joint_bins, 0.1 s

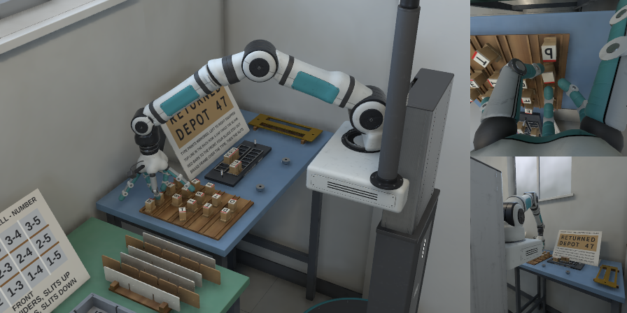R joints -24 59 67 2 60 81, 649 275 55, -10 -2 -99, 53 -85 -4, 35, tips 0 -25 147, 113 -37 129, 15 21 147, -15 20 146, -113 -36 129. Torso joints 754. Base. Camera -392 1678 1220, 41 -76 -51, -88 -47 -1

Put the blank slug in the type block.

128 129 127 128 128 128 56 128 128 128 128 128 128 128 128 128 128 128 128 128 128 128 128 128 128 128
